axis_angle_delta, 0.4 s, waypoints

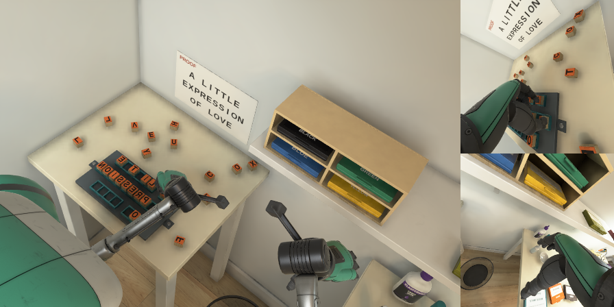R 544 -54 273, 0 0 -100, 100 0 0, 96, tips 15 -12 123, 21 106 124, 4 106 125, -13 107 122, -28 104 102. L 406 337 61, -22 12 -97, -47 -88 0, 22, tips 15 -21 124, 15 -72 125, 6 -44 74, -10 -40 66, -21 -40 58. Base. Camera 132 -235 1060, 39 50 -77, 87 -47 13

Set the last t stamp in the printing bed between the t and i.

right position: -0.1 0.0 0.0
left position: 8.4 -0.9 -0.7; rotation: -0.10 -0.52 0.85 39.2; gripper: 2.3; thumb: 0.0 0.0 0.0; index: 0.0 0.1 0.0; middle: 0.0 0.0 0.0; ring: 0.0 0.0 0.0; little: 0.0 0.1 0.1
base: 0.0 0.0 0.0
